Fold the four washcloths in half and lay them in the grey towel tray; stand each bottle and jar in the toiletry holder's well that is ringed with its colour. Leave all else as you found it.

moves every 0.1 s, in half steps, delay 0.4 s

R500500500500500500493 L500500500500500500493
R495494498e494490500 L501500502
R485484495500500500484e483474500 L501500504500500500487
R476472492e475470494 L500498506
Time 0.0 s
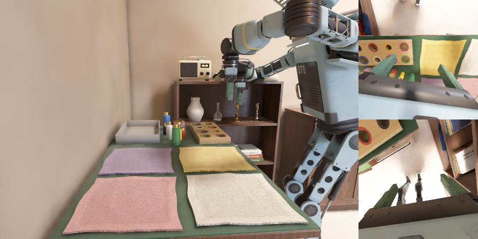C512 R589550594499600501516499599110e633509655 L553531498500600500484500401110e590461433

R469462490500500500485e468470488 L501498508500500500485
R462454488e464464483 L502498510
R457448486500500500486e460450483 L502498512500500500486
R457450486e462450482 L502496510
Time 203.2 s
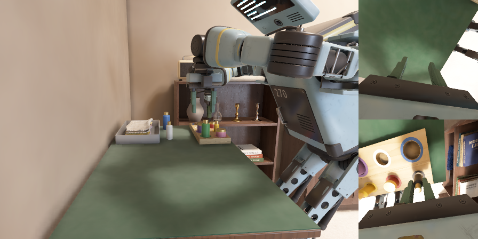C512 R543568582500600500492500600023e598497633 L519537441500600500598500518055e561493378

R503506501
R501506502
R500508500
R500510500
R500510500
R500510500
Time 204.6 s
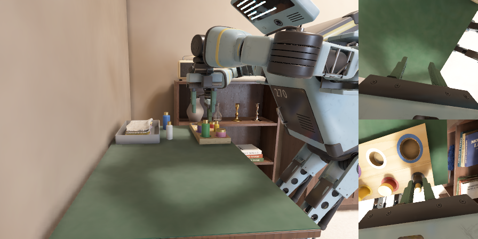C512 R543574583500600500492500600023e597498632 L519537441500600500598500518055e561493378

hold
hold
hold
hold
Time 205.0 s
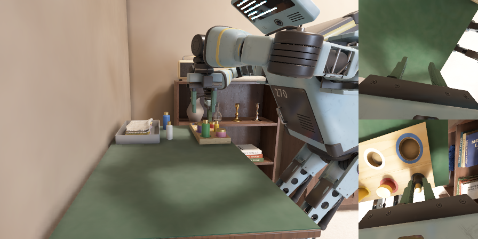C512 R543575583500600500492500600023e597498632 L519537441500600500598500518055e561493378

hold
R500500500500500500515
hold
hold
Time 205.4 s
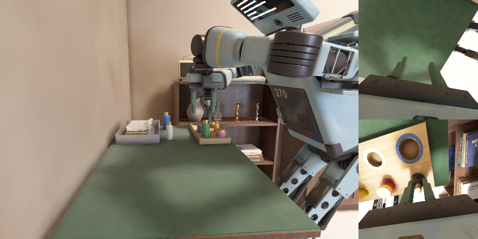C512 R543575583500600500492500600023e597498632 L519537441500600500598500518055e561493378

hold
R500496500
R500488500
R500478500
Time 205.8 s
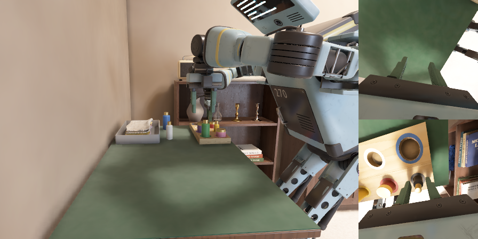C512 R543575583500600500492500600038e597498632 L519537441500600500598500518055e561493378

R500468500
R497462499
R494460496
R488464491
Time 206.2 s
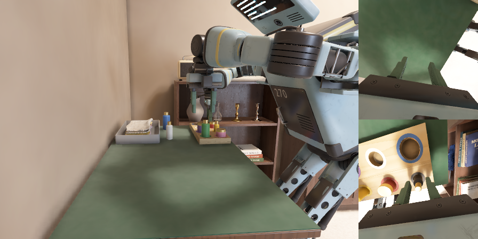C512 R543573583500600500492500600038e598498633 L519537441500600500598500518055e561493378

R481472481
R477482478
R481490481
R487494488
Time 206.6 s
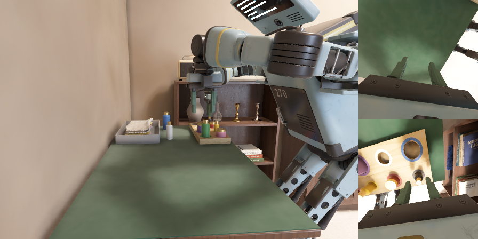C512 R542564582500600500492500600038e598497633 L519537441500600500598500518055e561493378

R494496494
hold
hold
R490500491
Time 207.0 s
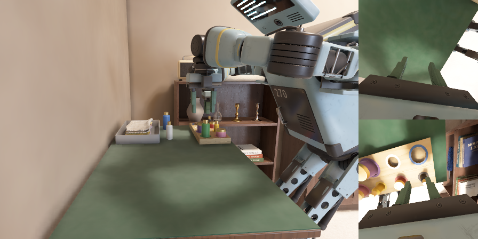C512 R538562578500600500492500600038e592495631 L519537441500600500598500518055e561493378

R481498481500500500503
R472496474
R464494466
R458492460e444480474
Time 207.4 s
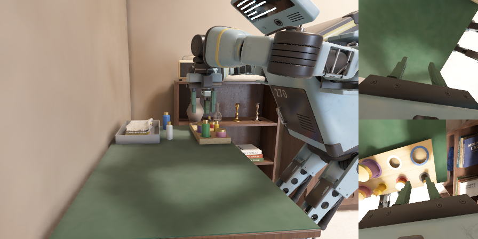C512 R537561577500600500492500600038e590495630 L519537441500600500598500518055e561493378

R453492457501500502503
R450492456
R452492456
R452492456
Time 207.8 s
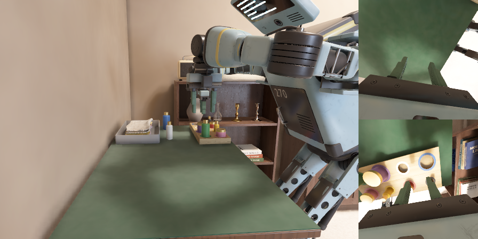C512 R529560570500600500492500600041e580492626 L519537441500600500598500518055e561493378

R452492456500500500503
R454492455
R451494454
R452498456e456492454
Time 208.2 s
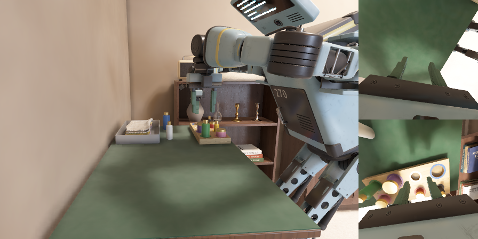C512 R519558560500600500492500600044e567490617 L519537441500600500598500518055e561493378

R452500456e460492455
R451500454e458498449
R451502454e463500452
R452502456e465504449
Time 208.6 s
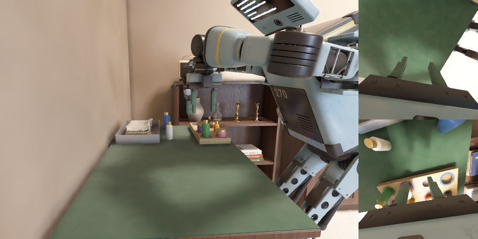C512 R508557550501600500492500600047e557489607 L519537441500600500598500518055e561493378

R452500456e465502445
R452500456
R452502456499500503500
R458510460
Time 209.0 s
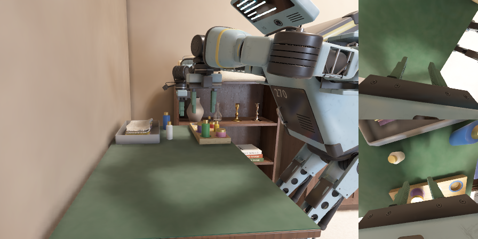C512 R498557540500600500492500600047e548489596 L519537441500600500598500518055e561493378

R468520469
R479538482
R491554493
R497558499
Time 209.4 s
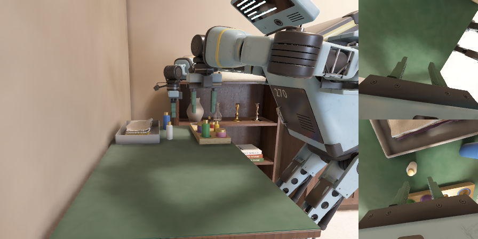C512 R488558531500600500492500600047e542490584 L519537441500600500598500518055e561493378

R500552500e498520494
R502544499
R500532500
R500516500
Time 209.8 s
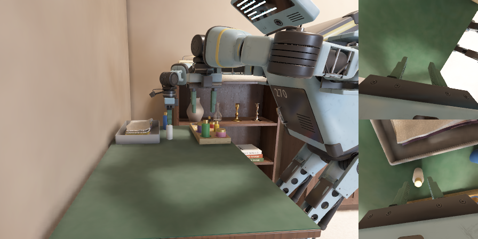C512 R485569528500600500492500600047e540496579 L519537441500600500598500518055e561493378

hold
R500500500
R498500501500500500497
hold
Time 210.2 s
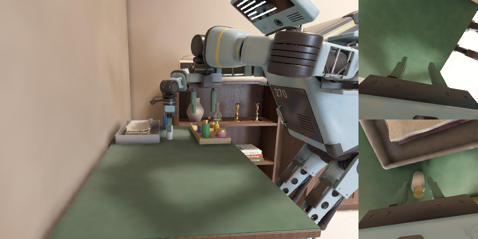C512 R485576528500600500492500600047e539499578 L519537441500600500598500518055e561493378

R500500500500500500497
hold
R501500502500500500497
hold
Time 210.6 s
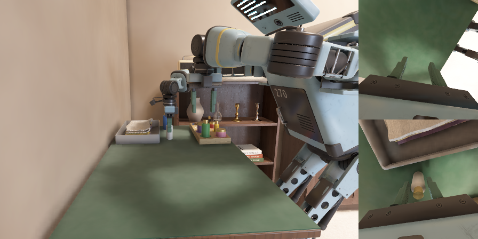C512 R485576528500600500492500600044e539499578 L519537441500600500598500518055e561493378

R500500500500500500497
hold
R500500500500500500497
hold
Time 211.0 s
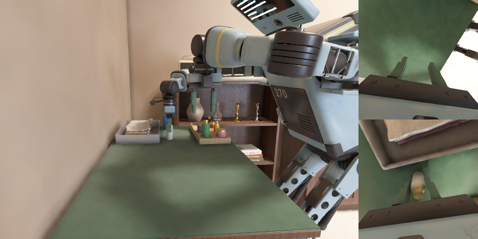C512 R485576529500600500492500600038e539499578 L519537441500600500598500518055e561493378

R500500500500500500497
hold
hold
hold
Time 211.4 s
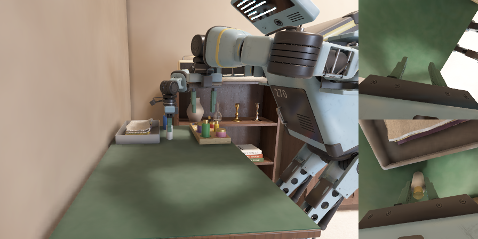C512 R485576528500600500492500600032e539499578 L519537441500600500598500518055e561493378

R500488500
R500476500
R500462500500502500500
R503458501
R506458506
R514464514
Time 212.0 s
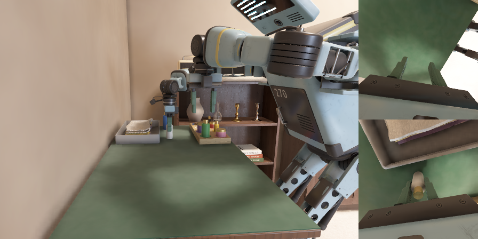C512 R485573528500600500492500600031e539498579 L519537441500600500598500518055e561493378

R527478527e515478535
R534492537
R539498543501500497500
R541500543
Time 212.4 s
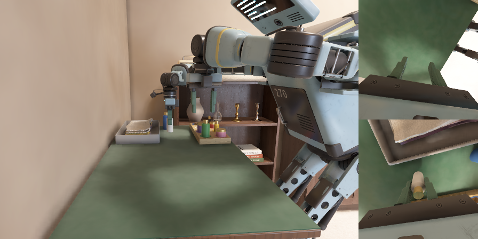C512 R487565530500600500493500600031e541494582 L519537441500600500598500518055e561493378

R541500543
R541500543
R541500543
R541500543
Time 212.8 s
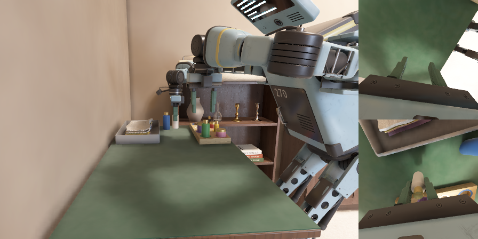C512 R495563538500600500493500600031e546491592 L519537441500600500598500518055e561493378

R541500543e535494543
R542500540e536492540
R546500534
R548498527
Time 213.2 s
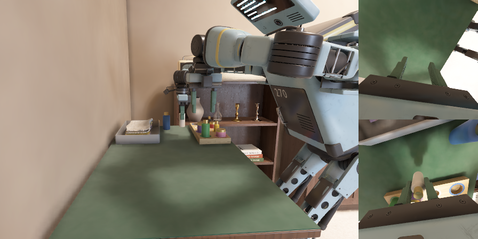C512 R504563548500600500493500600031e553491603 L519537441500600500598500518055e561493378

R554500521
R555500516
R550502514
R542506510
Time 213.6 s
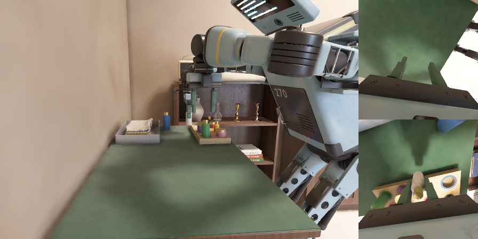C512 R514563555500600500492500600031e561491612 L519537441500600500598500518055e561493378

R528510507
R514514503
R504510501
hold
